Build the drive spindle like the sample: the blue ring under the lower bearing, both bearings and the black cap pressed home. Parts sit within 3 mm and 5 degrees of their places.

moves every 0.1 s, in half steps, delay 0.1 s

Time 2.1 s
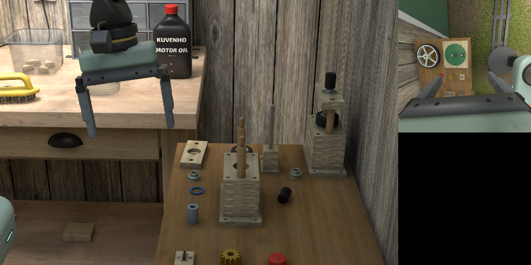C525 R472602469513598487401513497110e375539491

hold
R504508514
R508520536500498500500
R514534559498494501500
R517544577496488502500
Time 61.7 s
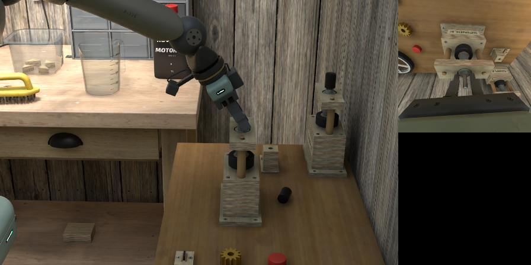C525 R522638553551586504491500600025e412553525

R500488500
R500484500
R502490499
R503496501
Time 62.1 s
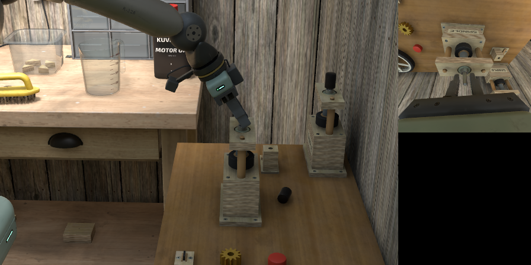C525 R522636553551586504491500600025e412553525

hold
hold
R500500500500500500488
hold
hold
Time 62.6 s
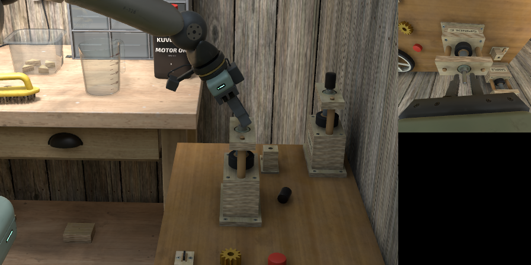C525 R522636553551586504491500600025e412553525

hold
hold
R500504500
R500508500
R502514499
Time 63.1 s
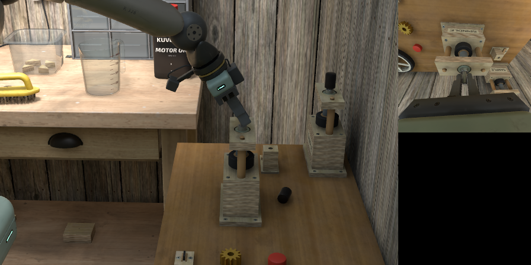C525 R522636553551586504491501600013e412553525

R504518500
R506526500
R507532501
R507534501
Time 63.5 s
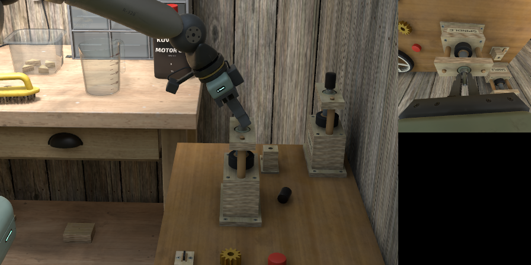C525 R522637553552585505491500600013e412553525

hold
hold
R506508500
R504482500499500503513
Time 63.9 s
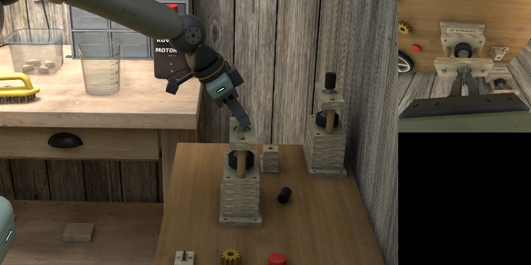C525 R522637553552585505491500600013e412553525

R509444501
R516420502502496499500
R544444507504484500500
R569482510505474502500
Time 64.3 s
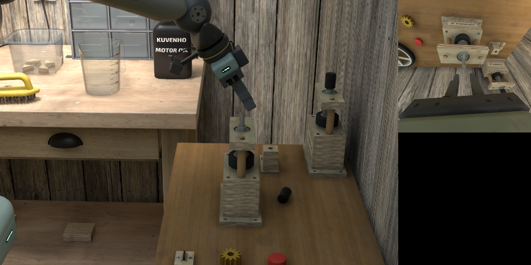C525 R526625554551586507488499599026e412552523

R571512509508470503500
R558526508508468503500
R549536508507466501500
R542544508507466501503
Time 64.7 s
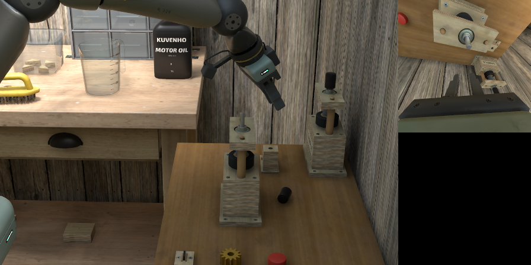C525 R540628555545586522465494594026e426559518

R537546506508466503500
R533550506508466503504
R528554505508466503500
R524556505507466506500
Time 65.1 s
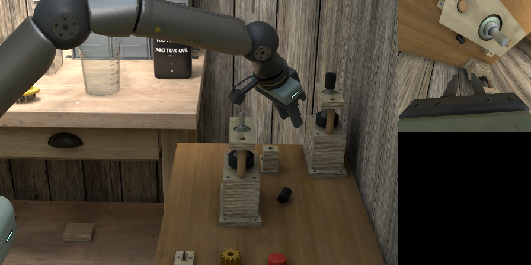C525 R548639557535586538442488581031e440569511

R519558505505466507500
R514560507504466505503
R508560508506468504500
R504562505505468507500
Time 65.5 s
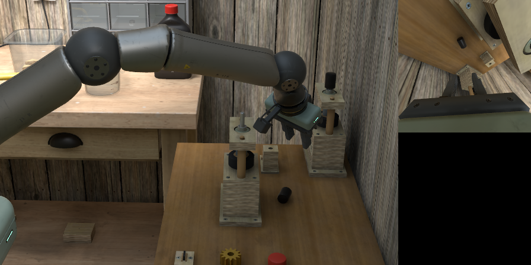C525 R552651558520585548424482562034e453584507

R498566505505466507500
R494570507503468507500
R488574507502474506500
R484576509502480504500
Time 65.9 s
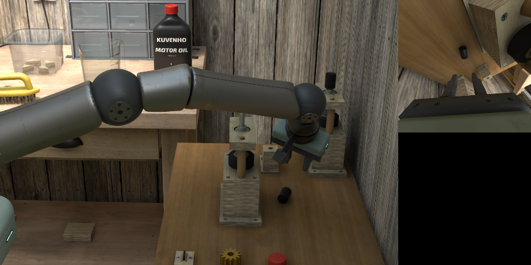C525 R551667559503584554412476542034e462602506

R485560506501490502500
R491540504
R494518502
R498506501
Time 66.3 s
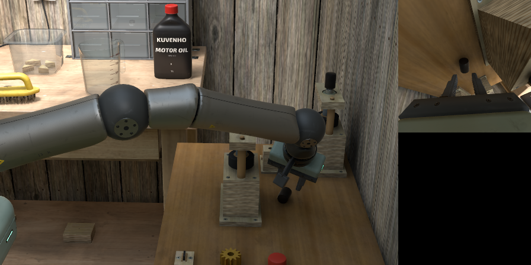C525 R548678561498584554410475535034e464610506

R500502500
hold
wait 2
R494516502
R491530504e498498505
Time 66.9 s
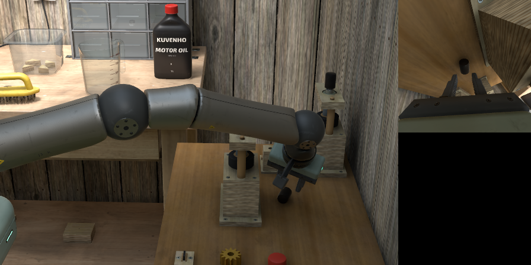C525 R548679561498584554410475536034e464610506

R493530503
R494522502
R497512499
hold
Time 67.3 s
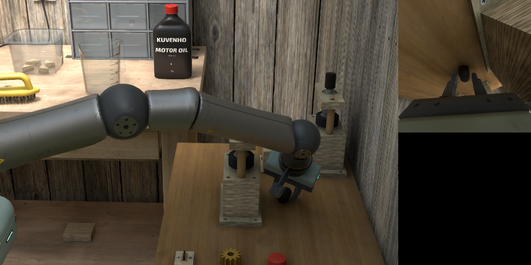C525 R547684561498584554410475536034e464610506

hold
R500500500500500500478
hold
hold
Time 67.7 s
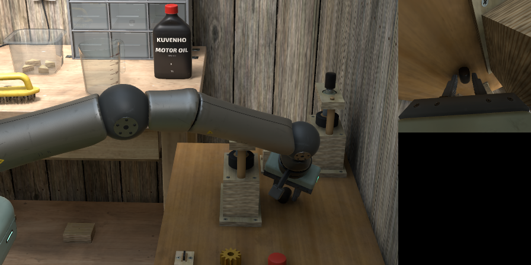C525 R547685561498584554410475536025e464610506

hold
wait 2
R506474498
R510446494
R511420485
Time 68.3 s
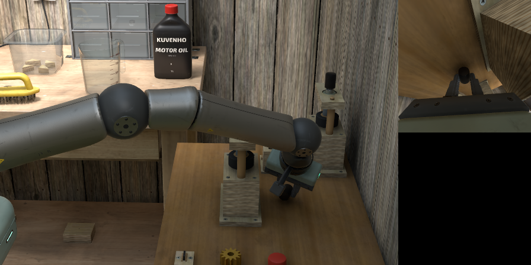C525 R547681561498584554410475536024e464609506

R505406476
R494398466
R480402458
R468406455
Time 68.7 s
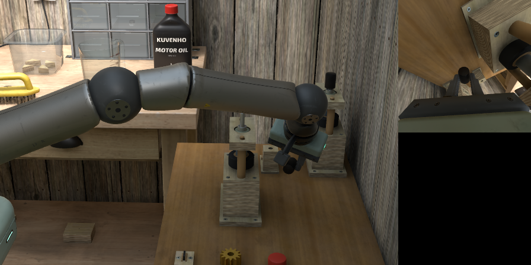C525 R547660555499584554410475536024e461601504

R461412458498498501500
R461428464488490503500
R464448472478482505500
R472466479473478507500
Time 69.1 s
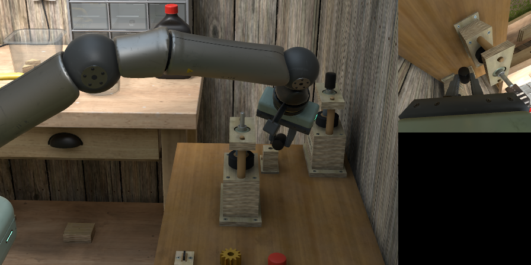C525 R539643546495587549409476533024e454584499

R478478483470476506500
R483484485469476504500
R482484488470478502500
R482484488470478502500
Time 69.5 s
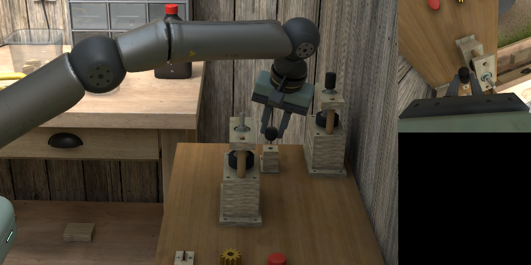C525 R534637542485595527405479521024e455587505

R484484487470476500500
R485484489470478500500
R483482490469478498500
R484482492471478497500
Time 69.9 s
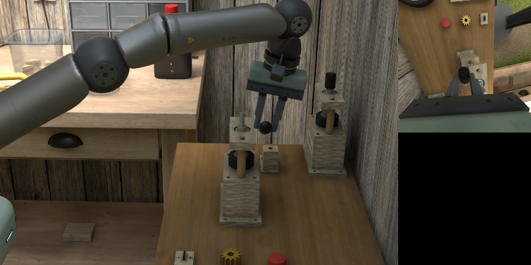C525 R530633539483599502402483509024e455590513

R482480493472476496500
R484482494472476495500
R486482497471478493500
R485482500470478491500
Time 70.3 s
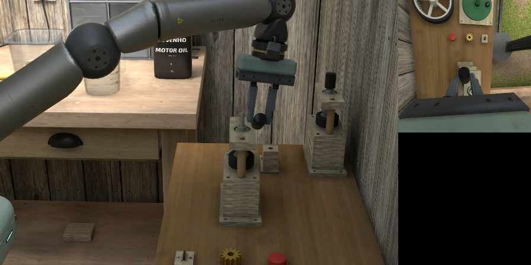C525 R527630538487597480401486496024e450585520

R486482502470478491500
R487482505472478490500
R488486507474478489500
R489486509474478489500
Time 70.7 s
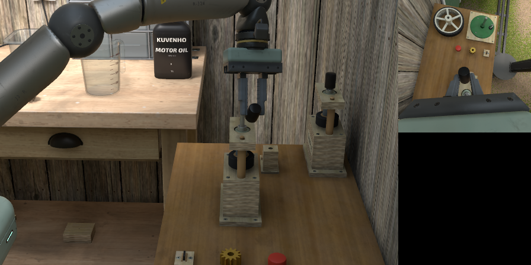C525 R524625539501590456402491480024e442578526

R490486513473478487500
R492490516472476486500
R492490516474476485500
R494492518476478484500
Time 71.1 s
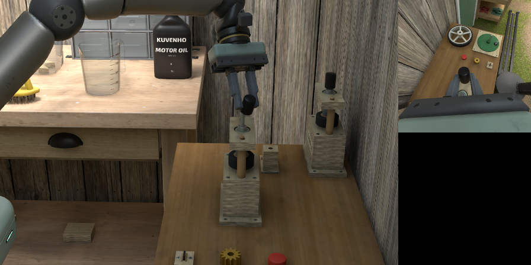C525 R522623542519578440407495464024e433571532

R495492519476478484500
R497494523475478482500
R498498527477478481500
R497504534480478483500
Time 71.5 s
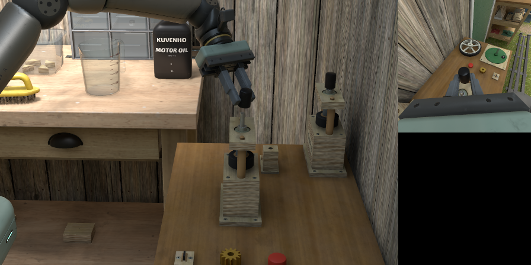C525 R521621546539562432414498449024e425567537

R497510538483482485500e472502531
R498520527489490489500
R501526513496496495500
R501518502
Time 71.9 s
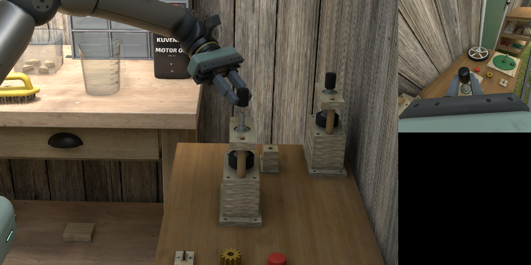C525 R520625553552550431420500440024e419568543

R500508500
hold
R500502500
hold
hold
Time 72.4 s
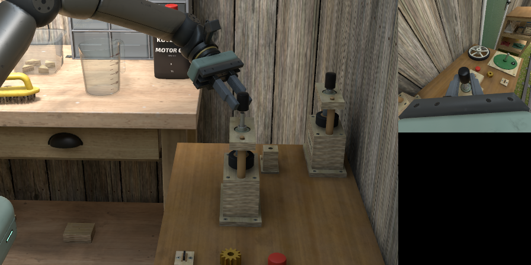C525 R520626553552550431420500440024e420568544

hold
R500508500
R499516498
R499522498
R500524500
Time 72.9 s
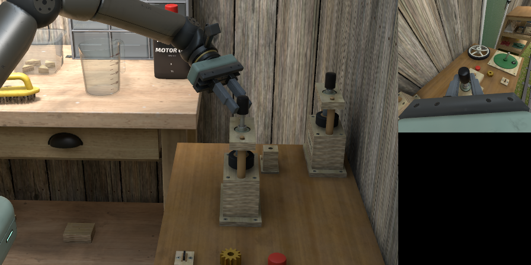C525 R520629553552550431420500440024e420569544

R501526502
R500526500
R500516500
hold
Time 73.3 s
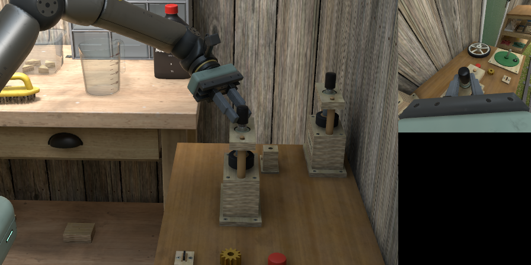C525 R520634553552550431420500440024e421570545

R500500500
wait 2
R501508497
R503514497
R503518497
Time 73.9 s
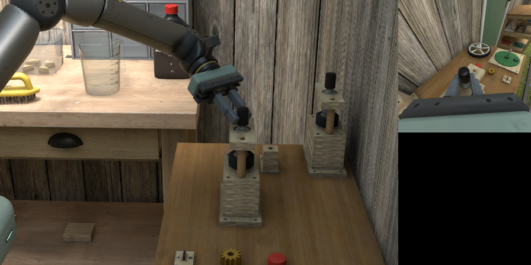C525 R520634552552549431420501440024e421571545

R505522496
R504522494
hold
hold
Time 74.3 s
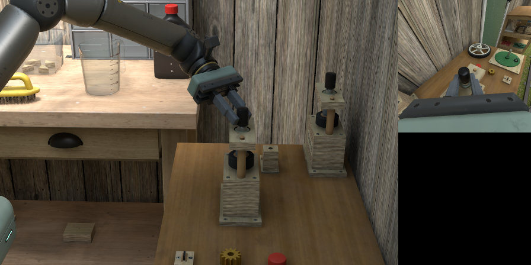C525 R520635552553549430420501440024e421571546

R501512497
R500502500502500504522
R500500500
hold
hold
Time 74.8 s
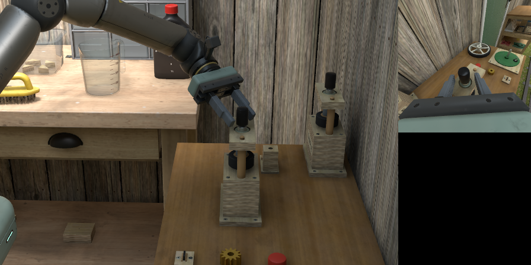C525 R520635552552550431420500440046e421571545

R499498503
R489488515
R476474530502500499507
R465462545509500505500
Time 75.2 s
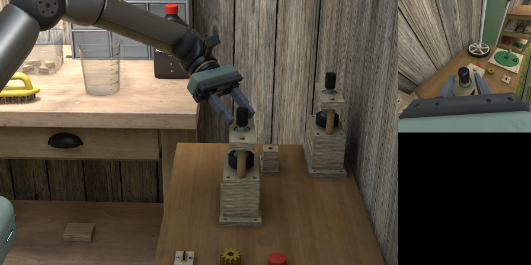C525 R519634554552550431420500440046e421570546

R457456557514500512507
R456456560517500515500
R458460555516500513500
R469470539513500510500
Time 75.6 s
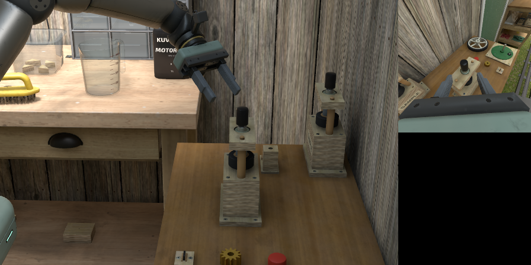C525 R510624566548560436420500440058e417567545

R479480528509500507500
R491492515
R497498503
hold
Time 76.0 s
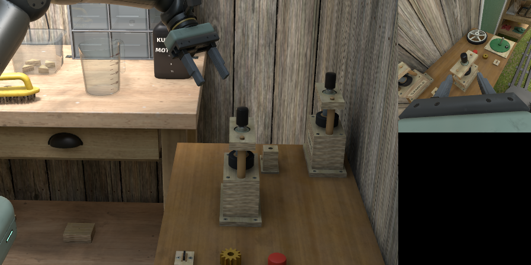C525 R506619572545567441420500440058e415566544

hold
hold
hold
hold
